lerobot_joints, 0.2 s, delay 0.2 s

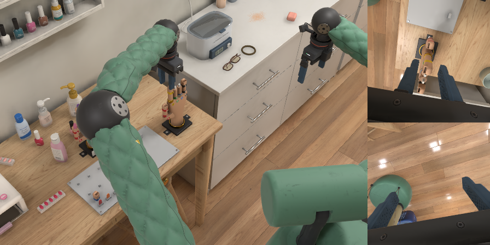R joints -66 83 95 120 102 -116 26, 464 -631 267, 0 0 -100, 0 -100 0, 110. L joints 128 -2 -122 77 137 -73 155, 775 -230 252, 0 0 -100, 100 8 0, 34. Torso joints 483. Base. Camera -105 528 1313, 49 -47 -74, -68 -73 1
{"right_j1.pos": -65.8, "right_j2.pos": 82.7, "right_j3.pos": 94.9, "right_j4.pos": 120.3, "right_j5.pos": 102.4, "right_j6.pos": -116.0, "right_j7.pos": 25.7, "right_grip.pos": 100, "left_j1.pos": 128.1, "left_j2.pos": -2.1, "left_j3.pos": -121.6, "left_j4.pos": 77.0, "left_j5.pos": 136.6, "left_j6.pos": -72.9, "left_j7.pos": 155.1, "left_grip.pos": 31, "t1.pos": 483.2, "forward.pos": 0.0, "left.pos": 0.0, "turn_left.pos": 0.0}

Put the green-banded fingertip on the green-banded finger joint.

{"right_j1.pos": -65.9, "right_j2.pos": 82.7, "right_j3.pos": 94.8, "right_j4.pos": 120.2, "right_j5.pos": 102.3, "right_j6.pos": -115.9, "right_j7.pos": 25.5, "right_grip.pos": 100, "left_j1.pos": 128.7, "left_j2.pos": 3.8, "left_j3.pos": -125.9, "left_j4.pos": 87.7, "left_j5.pos": 134.3, "left_j6.pos": -66.1, "left_j7.pos": 159.0, "left_grip.pos": 31, "t1.pos": 483.2, "forward.pos": 0.0, "left.pos": 0.0, "turn_left.pos": 0.0}
